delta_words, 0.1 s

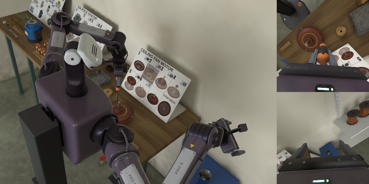R 448 840 702, 68 57 46, 32 33 -89, 110. L -21 1059 1251, 4 100 0, -3 0 100, 31. Base. Camera 1266, 6 67 74, 100 -9 0

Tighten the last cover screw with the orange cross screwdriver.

R away 1 tipaway 0 L down 3 cw 27 close 10 B500500500
